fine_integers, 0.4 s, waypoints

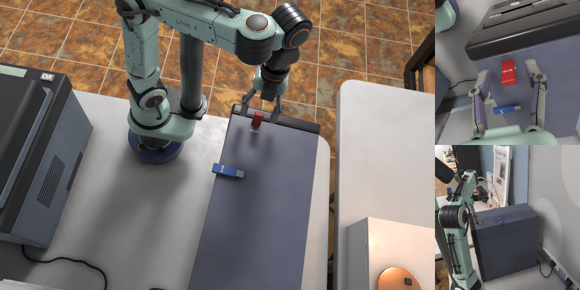R 97 257 435, 10 0 -99, 6 100 0, 45. Camera 433 190 979, -42 0 -91, -16 98 8
9703,25730,43514,979,30359,8,4507

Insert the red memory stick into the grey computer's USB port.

10846,25710,47960,956,30358,-14,4510
